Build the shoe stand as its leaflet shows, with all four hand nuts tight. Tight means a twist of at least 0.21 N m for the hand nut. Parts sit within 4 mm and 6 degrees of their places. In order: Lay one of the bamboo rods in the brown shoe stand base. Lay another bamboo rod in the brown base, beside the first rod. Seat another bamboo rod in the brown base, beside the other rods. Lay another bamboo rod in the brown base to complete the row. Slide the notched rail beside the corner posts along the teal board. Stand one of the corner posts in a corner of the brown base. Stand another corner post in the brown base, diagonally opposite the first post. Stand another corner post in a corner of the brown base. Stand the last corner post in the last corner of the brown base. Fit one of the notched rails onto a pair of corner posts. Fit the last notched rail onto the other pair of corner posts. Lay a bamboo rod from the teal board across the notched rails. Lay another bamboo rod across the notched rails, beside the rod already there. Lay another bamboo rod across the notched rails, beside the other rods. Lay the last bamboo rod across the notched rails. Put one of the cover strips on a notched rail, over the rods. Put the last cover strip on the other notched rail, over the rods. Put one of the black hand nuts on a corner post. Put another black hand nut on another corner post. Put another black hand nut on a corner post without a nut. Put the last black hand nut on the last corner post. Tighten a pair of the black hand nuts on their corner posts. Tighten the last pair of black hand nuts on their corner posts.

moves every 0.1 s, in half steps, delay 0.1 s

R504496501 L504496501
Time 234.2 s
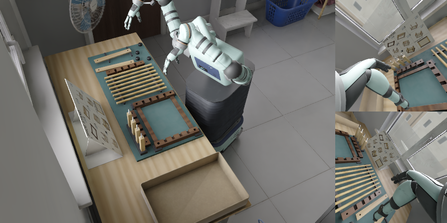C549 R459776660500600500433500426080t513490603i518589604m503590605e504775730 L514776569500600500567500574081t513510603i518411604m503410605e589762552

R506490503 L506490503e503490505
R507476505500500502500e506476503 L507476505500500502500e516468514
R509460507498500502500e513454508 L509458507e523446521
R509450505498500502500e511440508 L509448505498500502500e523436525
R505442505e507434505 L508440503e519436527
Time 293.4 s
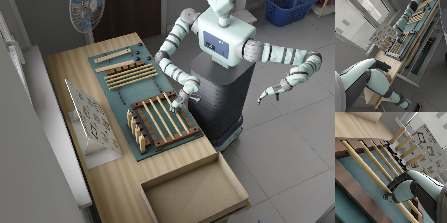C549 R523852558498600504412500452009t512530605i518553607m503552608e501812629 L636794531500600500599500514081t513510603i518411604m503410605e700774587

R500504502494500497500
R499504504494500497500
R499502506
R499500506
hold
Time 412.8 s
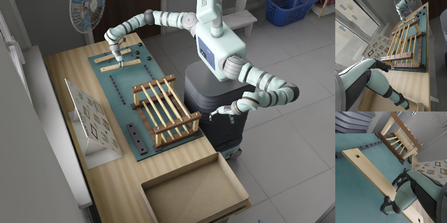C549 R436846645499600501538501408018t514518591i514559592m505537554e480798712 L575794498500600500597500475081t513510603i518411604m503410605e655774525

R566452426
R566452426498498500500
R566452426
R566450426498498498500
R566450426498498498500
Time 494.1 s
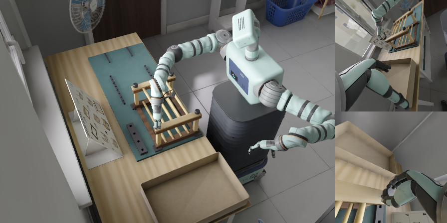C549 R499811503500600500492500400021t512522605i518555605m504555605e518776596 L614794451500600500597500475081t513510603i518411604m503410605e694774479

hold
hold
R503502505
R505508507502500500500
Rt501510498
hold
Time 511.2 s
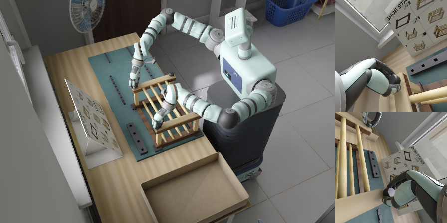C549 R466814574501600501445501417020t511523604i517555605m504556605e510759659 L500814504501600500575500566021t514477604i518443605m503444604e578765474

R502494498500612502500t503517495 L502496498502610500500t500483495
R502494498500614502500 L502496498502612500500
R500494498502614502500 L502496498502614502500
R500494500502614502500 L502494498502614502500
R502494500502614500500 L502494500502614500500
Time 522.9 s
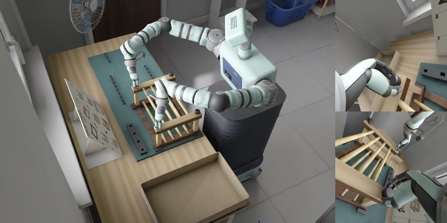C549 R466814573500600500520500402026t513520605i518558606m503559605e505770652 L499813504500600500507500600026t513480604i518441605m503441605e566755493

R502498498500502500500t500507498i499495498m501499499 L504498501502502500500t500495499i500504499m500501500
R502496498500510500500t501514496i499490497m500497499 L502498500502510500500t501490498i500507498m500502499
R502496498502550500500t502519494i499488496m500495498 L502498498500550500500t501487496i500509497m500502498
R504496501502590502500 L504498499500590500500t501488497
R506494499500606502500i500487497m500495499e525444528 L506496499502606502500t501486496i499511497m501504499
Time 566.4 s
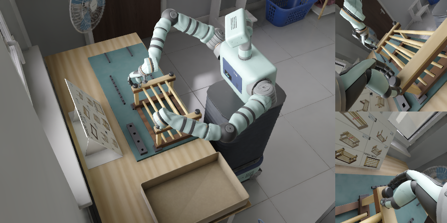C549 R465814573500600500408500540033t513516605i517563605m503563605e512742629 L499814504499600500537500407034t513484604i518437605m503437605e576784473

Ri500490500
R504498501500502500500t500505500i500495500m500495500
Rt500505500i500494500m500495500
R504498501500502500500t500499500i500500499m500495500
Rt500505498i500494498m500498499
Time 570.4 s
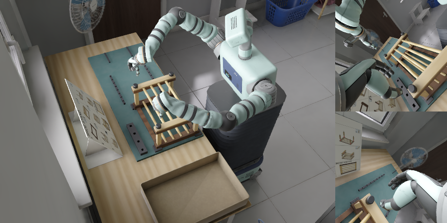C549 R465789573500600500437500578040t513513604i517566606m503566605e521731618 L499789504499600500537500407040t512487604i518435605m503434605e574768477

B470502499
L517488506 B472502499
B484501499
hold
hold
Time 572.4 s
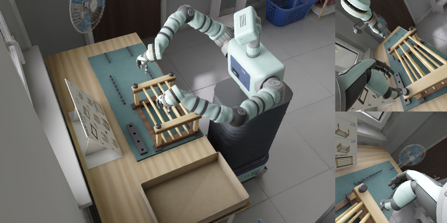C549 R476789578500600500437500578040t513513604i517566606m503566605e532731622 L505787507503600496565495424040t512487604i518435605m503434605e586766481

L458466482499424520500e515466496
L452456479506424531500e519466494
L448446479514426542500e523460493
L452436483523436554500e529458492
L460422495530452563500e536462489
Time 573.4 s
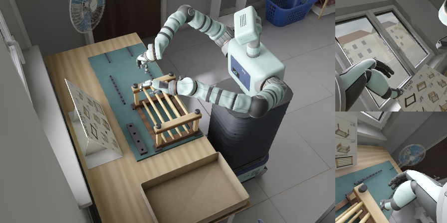C549 R476788578500600500437500578040t513513604i517566606m503566605e532731622 L487754510433571522573568503040t512487604i518435605m503434605e602744477

L570486596479560521500e526478500
L583512590473562508500e526476502
L594538581468562496500e524476503
L600558564466558483500e522480503
L603570544463552475500e520484503
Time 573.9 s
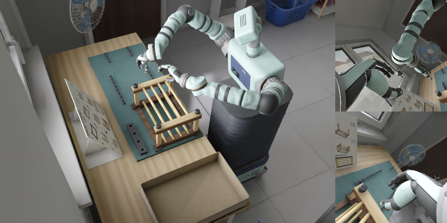C549 R476788578500600500437500578040t513513604i517566606m503566605e532731622 L508757534444572541554570452040t512487604i518435605m503434605e611737476

L600578522460544470500e518486502
L594576503460536466500e518486502
L588570488460528466500e514488504
L580564478460520466500e512490504
L568554473464514471500e510492503
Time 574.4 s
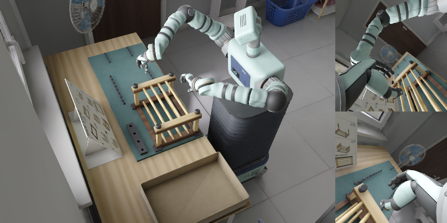C549 R476789578500600500437500578040t513513604i517566606m503566605e532732622 L535778536479595525546532417040t512487604i518435605m503434605e618733476

L556542471467510475500e506494503
L544530474472506480500e504494503
L533520478480502485500e502496502
L520512487487502490500
L511504495
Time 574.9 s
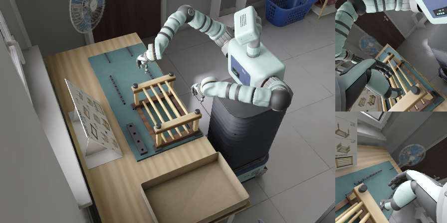C549 R476789578500600500437500578040t513513604i517566606m503566605e532731622 L547788528498600502544503410040t512487604i518435605m503434605e622732476

L504500501496500497500
hold
L502496502500500500500
hold
hold
R500496498500496502500
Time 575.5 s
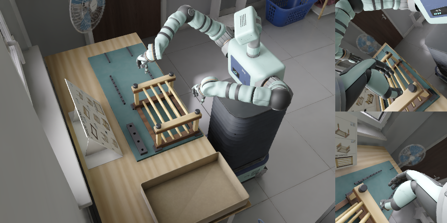C549 R476789578500600500437500578040t513513604i517566606m503566605e532732622 L548789527500600500543500410040t512487604i518435605m503434605e622731477

R497496494501490504500
R495494489505482507500e503500490
R492492483507472509500e506496487
R489490474509464511500e508494487
R488488466512454514500e508494485
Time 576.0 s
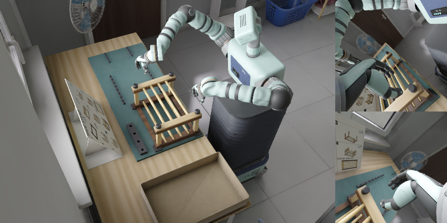C549 R474788575495600503427495569040t513513604i517566606m503566605e533731621 L548789527500600500543500410040t512487604i518435605m503434605e622731477

R488484458518444517500e510494483
R489482450524436519500e515492482
R492480440529426522500e517490482
R497476429537416523500e518488484
R504474424545410526500e516488484
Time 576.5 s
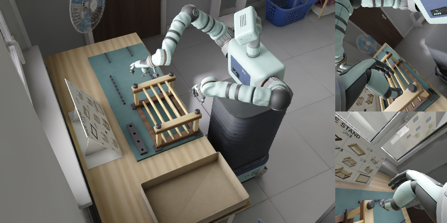C549 R470784562475596514405473517040t513513604i517566606m503566605e537728617 L548789527500600500543500410040t512487604i518435605m503434605e622731477

R510476423550404531500e514490490
R512482425556400534500e506496499
R509486433560400536500e495502507
R508486445559402540500e485506520
R509486463553408543500e477510533
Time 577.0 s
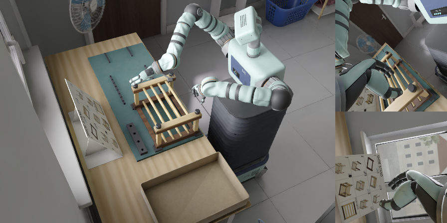C549 R471778542433573517444466425040t513513604i517566606m503566605e540725615 L548789527500600500543500410040t512487604i518435605m503434605e622731477

R508484483544418544500e473512549
R503478505535430541500e467516564
R503478525527438540500e465520576
R510484534527440542500e469524579
R530496528536434545500e476524571
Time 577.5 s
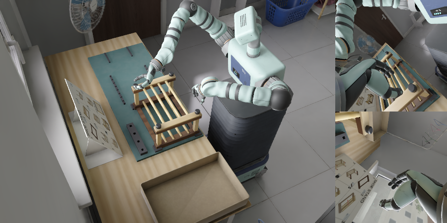C549 R472773537409535477524500403040t513513604i517566606m503566605e533728634 L548789527500600500543500410040t512487604i518435605m503434605e622731477

R569516515554418552500
R606538504569400560500
R624554509576392565500
R622558527576390565500e496506512
R606558549575392561500e495508509
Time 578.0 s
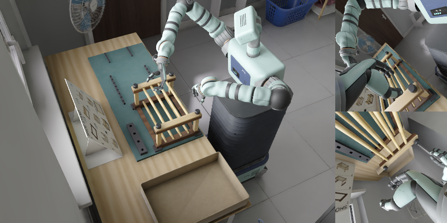C549 R497782540442522422566569470040t513513604i517566606m503566605e532729644 L548789527500600500543500410040t512487604i518435605m503434605e622731477

R581554570573396556500e497506508
R559546585570402552500e497504506
R540536592568408548500e497504506
R522522592567418543500e500500500
R510510590564428537500e500502500
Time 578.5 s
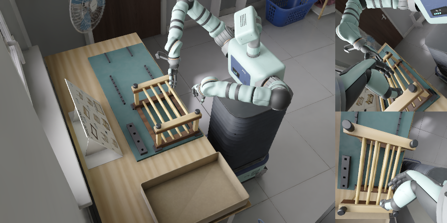C549 R515795558496558419513581557040t513513604i517566606m503566605e532730648 L548789527500600500543500410040t512487604i518435605m503434605e622731477

R501498585560438530500e500502502
R495490578557448526500e500500500
R494482572551458523500e500500500
R496478562546466520500e500500500
R495476554540474516500e498500500
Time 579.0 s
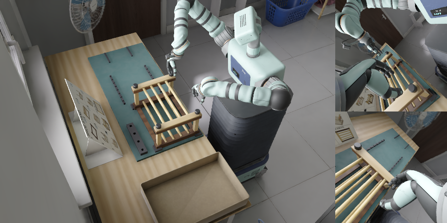C549 R515796582509592463454537581040t513513604i517566606m503566605e533730650 L548789527500600500543500410040t512487604i518435605m503434605e622731477

R496474546535480513500e498500500
R499476538529486510500e500500498
R502480531523490507500e498502498
R503484523517492506500e498502498
R502486516514494504500e499500496
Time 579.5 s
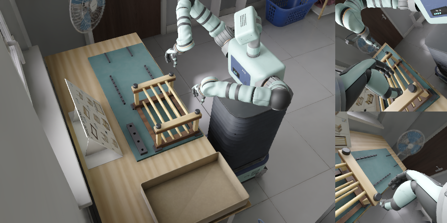C549 R514790594502600493437507577040t513513604i517566606m503566605e533730651 L548789527500600500543500410040t512487604i518435605m503434605e621731477

R502490512510496503500e499502496
hold
R502496502502500500500
hold
hold
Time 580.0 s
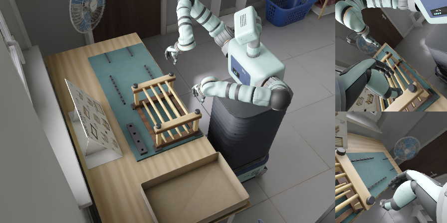C549 R514789597500600500435500576040t513513604i517566606m503566605e533730651 L548789527500600500543500410040t512487604i518435605m503434605e621731477

hold
hold
R504520503t500501500i501499500 L502520500t500499500
R504544503t500506500i500496500m501498500 L502544500t501494500i500504500m500501500
R500560500t500501500i500499500 L502560500t500499500i500501500m500502500
R500566500t500506499i500496499m500497499 L502564500t500494500i500504500
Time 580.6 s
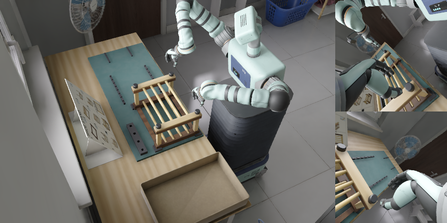C549 R514795597500600500435500576036t513516604i518564606m503565605e531732651 L548795527500600500543500410036t513484604i518436605m503434605e620733476

R502556500t500498500i500501500m500499500 L502556502t500502500i500499500
R504538503 L502540502
R504518503m500501501 L504520503
hold
hold
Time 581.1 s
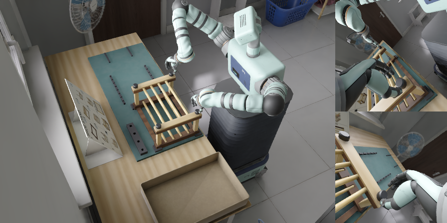C549 R514807597500600500435500576036t513515604i517564606m503564605e526738648 L548807527500600500543500410037t513485604i518436605m503436605e616737474

hold
hold
R500512502t500502500i500498499m500498499 L502510500t500497500i500502500
R502524502t501509499i500494499m500496499 L504522503t501488499i500508499m500503500
R502526502t500503500i500498500m500498500 L504528503t500496500i500503500m500501500
R502524500t501509499i500494500m500497500 L502524502t501487497i500509498m500505499
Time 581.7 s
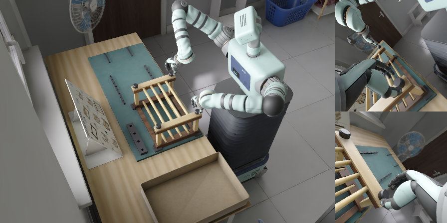C549 R514810597500600500435500576033t513517604i517562605m503563605e525740648 L548810527500600500543500410033t513483604i518438605m503436605e616738474

R502514500t499497501i500502501m500501501 L502514502t499505500i500497500m500500501
Ri500502500m500501500 Lt499506501
Rt499495501 Lt499508501i500496501m500498501
Lt500504501
Rt500504500i500497500m500497500 Lt500497500i500502500m500504499
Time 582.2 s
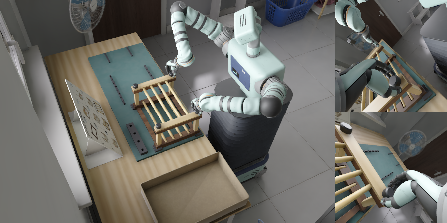C549 R514814597500600500435500576032t513517605i517562605m503562605e524742647 L548814527500600500543500410033t512483604i518438605m503438606e614739474

Rt500507500i500496500m500495500 Lt500494500i500505500m500506500
R502496500498502502500i500495500m500495500 L504496501t500494500i500505500
Rt500505500i500495500m500495500 L504496501500502502500t500495500i500505500m500505500
R502498500500502500500t501504499i500499500m500499500 L502498500t500499500i500501500m500501500
Rt501511497i500495499m500497499 L502498500500502500500t501492498i500505499m500502499
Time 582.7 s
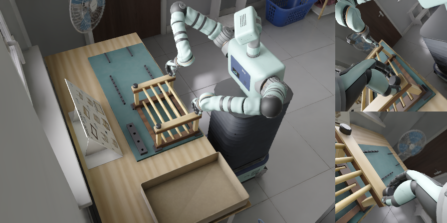C549 R514813597499600499435500576024t512521605i518558605m503558606e524742647 L548813527500600500543500410024t512480605i518442605m503444606e614739474

R502498502500510500500t502518494i500491497m500496498 L502498500500510500500t501485496i500509498m500504498
R502498502500550500500t502519494i500489497m500494498 L502498502498548500500t502481494i499512496m500506497
R502498500500590500500t502519494i499487496m500492497 L502498502498590500500t501483495
R500498500500608500500t502518494 L500498500500610500500t501482494i499513496m501507498
R500496502498612500500 L500496502500614500500m501506499e416522541
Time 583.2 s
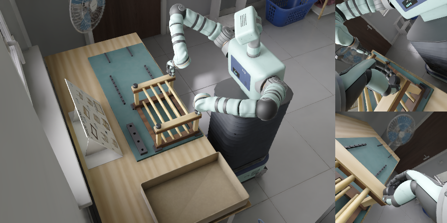C549 R514814597500600500468500595020t512524604i518557605m503557605e522744643 L548814527499600499508499400020t513477604i517443605m503445604e608744473

R501496504498614500500e477556509 L501496504498614500500
R503498505500612500500 L501496506498614500500
R504498503500612500500 L501496504498614500500
R502498502498614500500 L504496503496614499500
R504498503498612500500 L504498503496614499500e455474581
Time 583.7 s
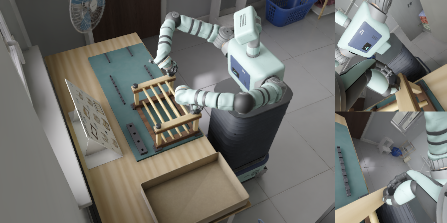C549 R514814597499600500568500573020t512524604i518556605m503557605e517759647 L548814528499600501416500446020t513477604i517443605m503446605e589747487

R504498503498612500500 L504496503496614499500
R504498503498614500500 L504496501498614502500
R504498503500614500500 L504496499498614502500
R504498499500612500500e533526583 L504496499498614502500
R504498499498614502500 L503496496498616502500
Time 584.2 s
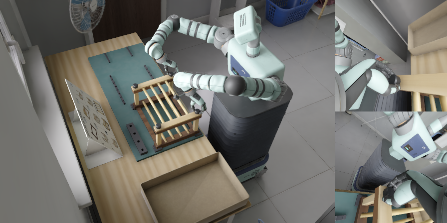C549 R514814598500600501597500475020t512524604i518556605m503557605e519776667 L548814528500600501413500548020t513477604i517443605m503446605e582739504

R502498498498614502500 L503496496498616502500
R502498498498614502500 L502496498498614502500
R503498496498614502500 L502496498500614502500
R503496496498604502500 L503496496500606502500
R503496496498564502500 L502496498500566500500
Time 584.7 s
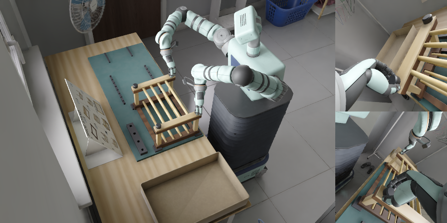C549 R514814598501600501523501403020t513524604i518556605m503556605e532773687 L548814528500600500503500600020t513477604i517443605m503446605e589729505

R503496496498522502500
Rt500516495i500490497m501495498 Lt500486496i500511497m500505498
Rt501518494i499489497m501494498 L502496500t499489497i500509498m500504498
Ri499488497
Lt499488497
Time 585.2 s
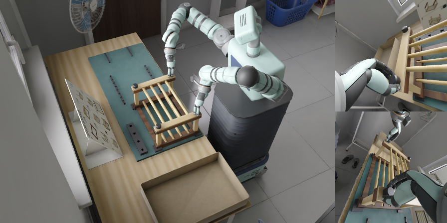C549 R514814598500600500494500400020t513524604i518556605m503556605e536770690 L548814528500600499531500595020t513477604i518443605m503446605e593727503

Rt500519494
Rt500511497i500493498m500497499 Lt500493498i500505499m500502499
R503496496500498500500t500501500i500499500m500499500 L502496498t500499500i500501500m500501500
R503496496502476500500t500499500i500501500m500501500 L502496498500478500500t500501500i500499500m500499500
R503498496502432500500t500499500i500502500m500502500 L502496498500432500500t500501500i500498500m500498500
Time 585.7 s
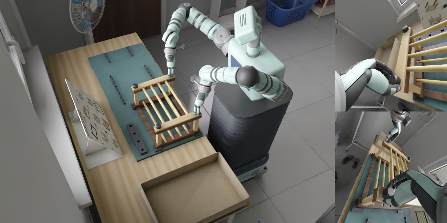C549 R514814597501600500494500400021t513523605i518556605m503557605e535771690 L548814528500600500531500595022t512478604i518443605m503445605e593727503

R502498498500398500500t500499500i500503500m500503500 L500496500500398500500t500502500i500497500m500498500
R500498500500386500500t500498500i500503500m500503500 L500498500500388500500t500502500i500497500m500497500
R502496498500384500500t499495500i500504500m500503500 L502498500500386502500t501504500i500496500m500494500
R505496497500384500500 L504498499500388502500i500498500m500495500
R506494497500384500500 L506498499500388500500
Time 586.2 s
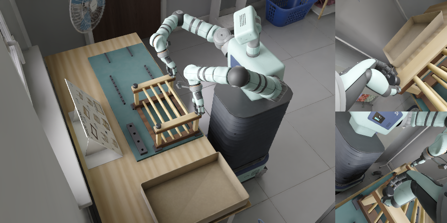C549 R514814598500600500573500432028t513519605i518561605m503560605e524777677 L548814528500600500446500584029t512481605i518439605m503441605e584733507

R506494499502384500500m500501500 L504498499500388500500t500501500
R504496499502384502500 L502498498500388500500e498540455
R504496499500386502500 L502498498502388502500
R504494499502384500500 L504498499502388502500
R504494499502384502500 L505498497502388502500
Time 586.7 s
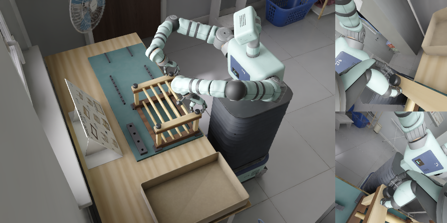C549 R514814597500600499595500533033t513516605i518563605m503562605e516769655 L548814528500600499400500492033t513484605i518438605m503438605e583744496

R504496499502386502500 L505498497502386502500e550520428
R504496501502384502500 L504498499502386502500
R502494502502384502500 L502498500502386502500
R502496502502384502500 L502498500502386502500e577488450
R502496502502386500500 L502496500502386502500
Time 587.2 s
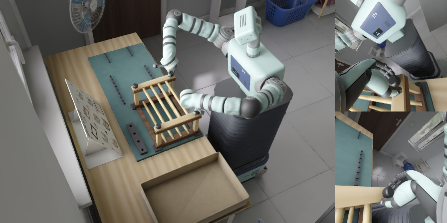C549 R514814597500600499515501599033t513516605i518563605m503562605e519750643 L548814527500600499460499408034t513484605i518438605m503438605e598748478

R502496502500386500500 L502496502500386502500
R502496502500408500500 L504496503502408502500
R504496503500454502500 L503494505503454505500
hold
hold
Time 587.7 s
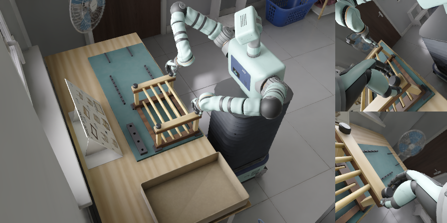C549 R514813597499600500434500575033t513516605i518563605m503562605e524743648 L548813528500600500543500410034t513484605i518438605m503438605e614740473

hold
hold
hold
hold
Rt500504500i500498500m500498500 L502498500498500500500t500497500i500503500m500502500
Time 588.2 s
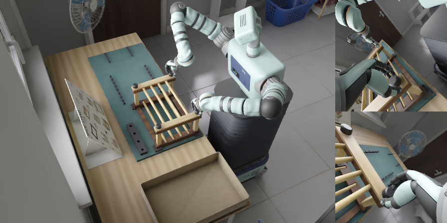C549 R514813597499600499435500576033t513516605i518563605m503562605e524743648 L548813527500600500543501410034t513484605i518438605m503438605e615740473

R500500500500502498500t500507500i500495500m500495500 Lt500495500i500505500m500505500
R502500500i500495500 L502500500500502500500t500495500i500506500
R502498500500502500500t500505500i500495500m500495500 Lt500495500i500506500m500505500
Rt500502499i500499500m501500500 L504498501500502500500t500499500i500501500m500501500
R502498502500510500500t501509497i500495498m500499499 L502496500498510500500t500493498i500505498m500502499
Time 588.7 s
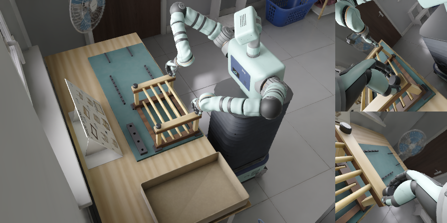C549 R514814597500600500436500576024t513521605i518558606m503558605e523743647 L548814527500600500543500410024t513479605i518442606m503442605e614740473

R502498502500550500500t501516495i499491497m500497498 L502498500498550500500t501486496i499509497m501503498
R502498500500592500500t502519494i499488497m500494498 L502498502498592500500t501482494i499513496m501505498
R500498498500610500500t502515495i499490497 L500498502500610500500
R500498500500612500500t502516495i499489497 L500496502500612500500t502483495i500514496m500505499
R503496505500612500500 L501496504500614498500e418510555
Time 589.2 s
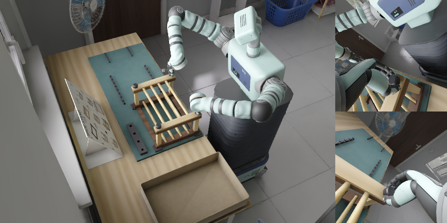C549 R514814597500600500489500599020t512524604i518557605m503557605e521747642 L548814527499600499486499401020t513477604i517443605m504444604e604747474

R503496505500612500500 L503496505498614498500
R503498505500612500500 L501496504498614500500t501483495
R504498503500612500500e485580550 L501496504498614500500
R504498501500612500500 L504496503498614500500
R502498502498612500500 L504496503496614501500e469464579
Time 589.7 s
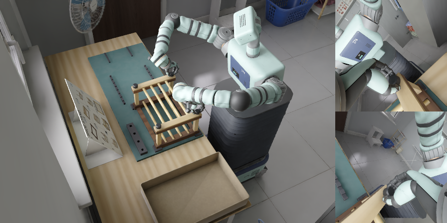C549 R514814597500600501582500557020t512524604i518557605m503557605e516763650 L548814528500600501406500466020t513477604i518443605m503445605e586747490

R504498503498614502500e512558572 L504496501496614501500
R504498501500614502500 L504496499498614502500
R504498499500614500500 L504496499498616500500
R504498499498614500500 L503496496498616500500
R504498499498614502500 L502496498498616502500
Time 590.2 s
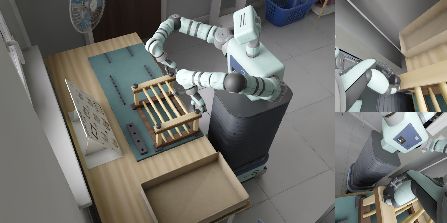C549 R514814598501600501584500445020t512524604i518557605m503557605e523778675 L548814528501600500433500574020t513477604i518443605m503445605e584735507

R502498498500614502500 L502496498500614502500
R503498496500614502500 L503496496500614500500
R503496496497604504500 L503496496500606500500
R505496497497564504500 L504496499500564500500
R503496496498522502500 L502496500500522500500
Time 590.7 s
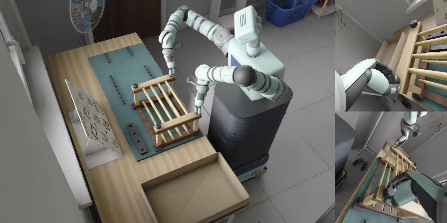C549 R514814598501600501504501400020t513524604i518557605m503557605e534773689 L548814528501600499522501597020t513477604i518443605m503445605e592728504

Rt503514496i500491498m500496499
Rt502512497i500492498 L502496500
Rt502514496i500491498
Rt501511497i499493498m500497499 Lt501488497i499509498m500503499
Rt500503500i499498500m500499500 Lt500496499i500503499m500501499
